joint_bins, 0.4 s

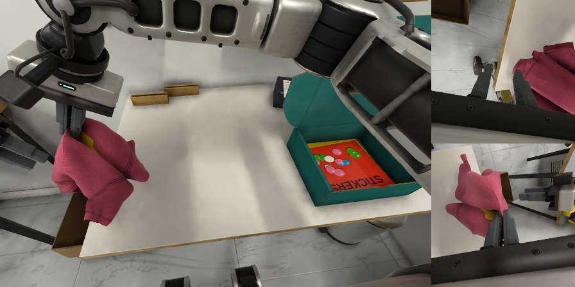R joints 94 -2 -81 87 -86 67 -89, 368 201 1028, 1 53 -85, 2 85 53, 4. L joints 51 78 -50 99 -73 86 17, 397 347 921, -1 -43 -90, -2 -90 43, 35. Torso joints 381. Base. Head -8 50. Camera 116 -11 1250, 64 -9 -77, -14 -99 0

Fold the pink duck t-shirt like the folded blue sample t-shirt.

128 131 127 131 125 126 134 3 128 128 128 128 128 128 128 80 128 128 128 128 128 128
